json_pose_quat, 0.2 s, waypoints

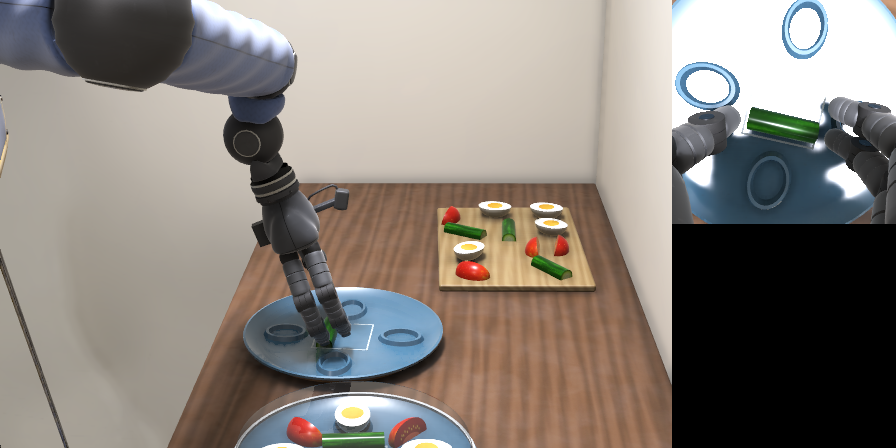R 607 -368 893, 32 -11 -94, -18 -98 6, 74, tips 0 -49 177, 15 47 178, -15 48 178. Base. Camera 368 -1653 1529, 18 91 -36, 98 -20 -3
{"arm": {"position": [0.607, -0.368, 0.893], "rotation": [0.044, 0.982, -0.083, 0.167], "gripper": 0.074, "thumb": [0.000, -0.049, 0.177], "index": [0.015, 0.047, 0.178], "middle": [-0.015, 0.048, 0.178]}, "base": [0.000, 0.000, 0.000]}

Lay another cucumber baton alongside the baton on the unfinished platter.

{"arm": {"position": [0.629, -0.361, 0.922], "rotation": [0.027, 0.975, -0.147, 0.166], "gripper": 0.075, "thumb": [0.000, -0.050, 0.177]}}
